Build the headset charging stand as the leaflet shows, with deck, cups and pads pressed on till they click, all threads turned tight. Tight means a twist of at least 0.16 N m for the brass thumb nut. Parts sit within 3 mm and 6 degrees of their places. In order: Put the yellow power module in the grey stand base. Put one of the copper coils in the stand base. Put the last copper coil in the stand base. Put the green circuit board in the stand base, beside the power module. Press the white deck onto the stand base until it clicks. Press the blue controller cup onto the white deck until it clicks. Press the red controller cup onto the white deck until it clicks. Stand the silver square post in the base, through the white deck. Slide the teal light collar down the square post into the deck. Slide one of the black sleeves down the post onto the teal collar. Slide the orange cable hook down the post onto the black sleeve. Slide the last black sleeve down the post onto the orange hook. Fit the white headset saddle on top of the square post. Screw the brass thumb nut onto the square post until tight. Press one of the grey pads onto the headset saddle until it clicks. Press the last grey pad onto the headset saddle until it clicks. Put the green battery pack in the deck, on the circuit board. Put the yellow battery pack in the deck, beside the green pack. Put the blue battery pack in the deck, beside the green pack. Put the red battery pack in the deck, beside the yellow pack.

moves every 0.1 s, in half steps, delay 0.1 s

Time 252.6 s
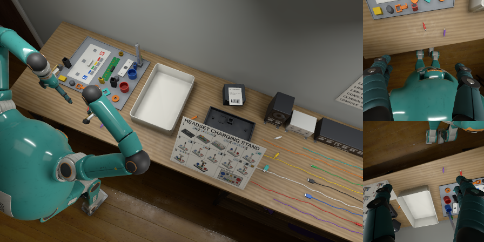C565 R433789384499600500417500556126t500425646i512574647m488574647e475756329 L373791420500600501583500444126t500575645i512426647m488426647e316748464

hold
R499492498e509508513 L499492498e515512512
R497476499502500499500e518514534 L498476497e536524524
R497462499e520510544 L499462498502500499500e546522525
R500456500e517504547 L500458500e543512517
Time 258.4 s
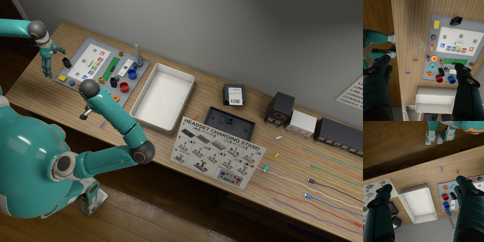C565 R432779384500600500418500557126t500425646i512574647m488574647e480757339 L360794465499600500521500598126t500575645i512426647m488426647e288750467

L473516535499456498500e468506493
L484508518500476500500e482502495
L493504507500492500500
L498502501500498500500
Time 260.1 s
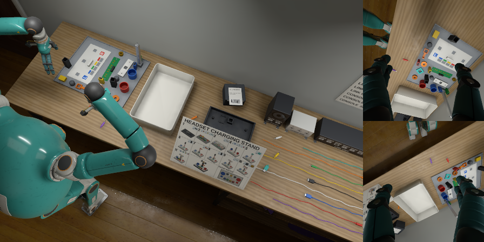C565 R431783395489598519434479572126t500425646i512574647m488574647e481759335 L356797470500600500499500600126t500575645i512426647m488426647e284751466

R502508545523528516500
R503506547527528518500
R505502550528528520500
R509498552529530521500e501508466
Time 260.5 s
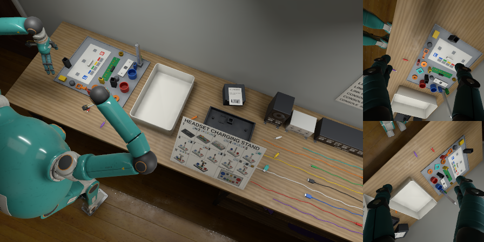C565 R431784406484590540454458578126t500425646i512574647m488574647e482762329 L356797470500600500499500600126t500575645i512426647m488426647e284751466

R512494553531530520500e500506461
R515490550532528522500e500510461
R517488549533526523500e499510460
R519482545536526524500
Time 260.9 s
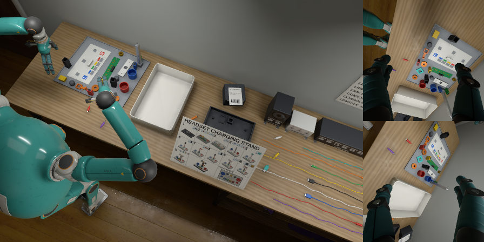C565 R434781418481575563480434572126t500425646i512574647m488574647e482764322 L356797470500600500499500600126t500575645i512426647m488426647e284751466

R518478541536524524500
R518472536539520525500
R516468530540516526500
R516464523540514526500
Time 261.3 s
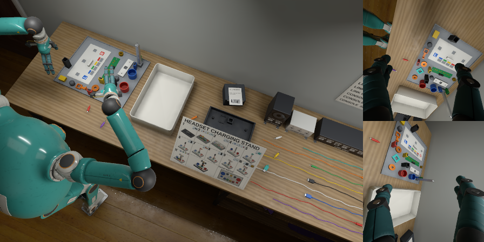C565 R438775426481551584503415553126t500425646i512574647m488574647e481766313 L356797470500600500499500600126t500575645i512426647m488426647e284751466

R510462515540508526500
R503460505539502525500
R498458497537498523500
R490456490537492523500
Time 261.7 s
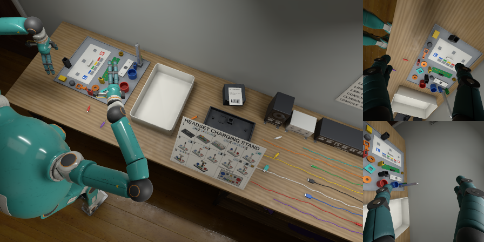C565 R440766428478522595521406527126t500425646i512574647m488574647e478766304 L356797470500600500499500600126t500575645i512426647m488426647e284751466

R480454482537486518500
R472452473538478513500
R460450467541470506500
R450450459541462496500
